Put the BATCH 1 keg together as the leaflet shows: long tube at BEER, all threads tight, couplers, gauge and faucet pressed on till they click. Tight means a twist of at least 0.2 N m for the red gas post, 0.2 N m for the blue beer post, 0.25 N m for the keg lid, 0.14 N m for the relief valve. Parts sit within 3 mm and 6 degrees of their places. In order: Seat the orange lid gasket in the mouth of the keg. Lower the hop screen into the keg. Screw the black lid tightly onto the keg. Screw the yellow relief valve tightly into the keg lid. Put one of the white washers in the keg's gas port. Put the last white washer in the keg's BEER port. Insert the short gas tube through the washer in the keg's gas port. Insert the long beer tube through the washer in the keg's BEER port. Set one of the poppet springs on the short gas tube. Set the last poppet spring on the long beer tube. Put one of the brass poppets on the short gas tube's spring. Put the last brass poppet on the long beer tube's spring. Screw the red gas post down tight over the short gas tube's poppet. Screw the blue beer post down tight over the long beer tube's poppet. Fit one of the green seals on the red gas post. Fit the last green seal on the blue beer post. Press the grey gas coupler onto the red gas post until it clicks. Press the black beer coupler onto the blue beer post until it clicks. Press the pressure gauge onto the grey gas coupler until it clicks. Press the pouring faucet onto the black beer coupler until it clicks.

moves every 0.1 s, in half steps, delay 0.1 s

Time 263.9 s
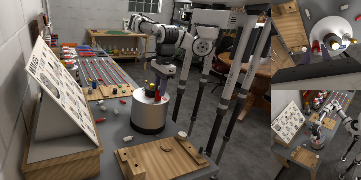C526 R532583410500600500442500581033e507526497

R500500500498390501500e496524498
R502500499498390501500
R500500500501390502500e496520495
R500500500501390502500
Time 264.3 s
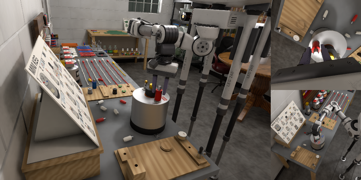C526 R532583410500600500404500526033e506530497

R500500500500390500500e497520497
R500500500500390500500
R500500500498390501500e499516496
R500500500498390501500
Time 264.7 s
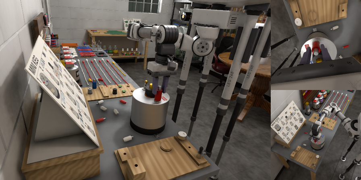C526 R532583410500600500413500451033e505535496

R500500500500390503500
R500500500501390502500e497518497
R499500498501390502500
R500500500500390500500e500504500
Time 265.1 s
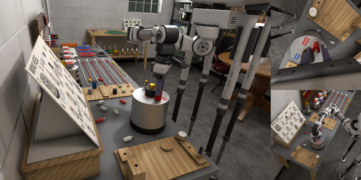C526 R532583410500600500472500404033e505539496

R500500500500388500500e501482507
R500500500498390501500e502478506
R500500500500390503500
R500500500501390502500
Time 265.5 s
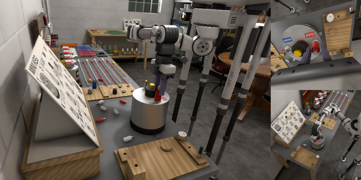C526 R532583410500600500556500417033e505538496

R500500500500390500500e499522496
R500500500500396500500
R500500500500432500500
R500500500500472500500
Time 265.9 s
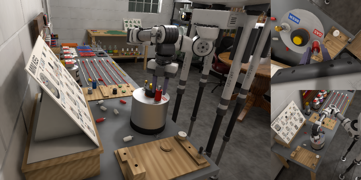C526 R532583410500600500595500467033e505541495

R500500500
R500500500500500500483
hold
hold
hold
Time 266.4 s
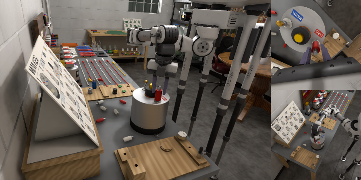C526 R532583410500600500596500472032e505542495

hold
hold
R500500500500508500500e500492506
R500500500500544500500e501486502
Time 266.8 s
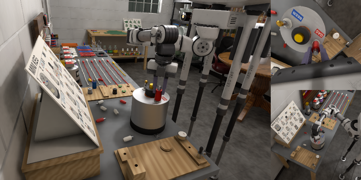C526 R532583410500600500596500471026e505542495

R500500500500584500500
R500500500500606500500e501484502
R501500502499610498500
R503500500499610498500e503476503
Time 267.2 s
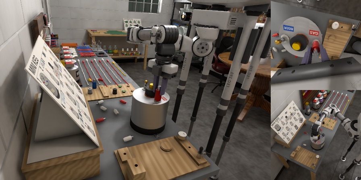C526 R532583410500600500565500424025e505539496

R503500500499610498500
R503500500499610498500
R503500500500610497500e503480503
R503500500499610498500
